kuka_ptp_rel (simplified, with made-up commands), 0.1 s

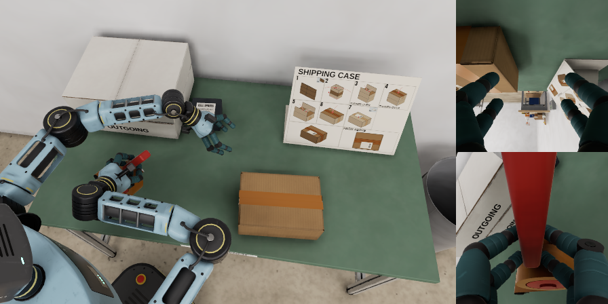R joints 91 2 -84 119 -138 93 43, 387 145 236, 70 36 -62, -8 -82 -56, 15, tips 18 -16 131, 19 16 130, -19 15 130, -19 -16 130. L joints 92 22 -93 63 -70 47 65, 666 4 180, 36 -60 -72, 86 52 0, 75, tips 19 46 131, 19 -46 131, -19 -45 131, -19 46 131. Torso joints 610. Base. Camera 240 -375 1062, 38 33 -86, 63 -78 -2

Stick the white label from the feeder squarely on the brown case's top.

R: PTP_REL {A1 -1.81, A2 -0.45, A3 0.59, A4 -0.47, A5 -0.50, A6 0.85, A7 4.41}
R: GRIP(0.0)
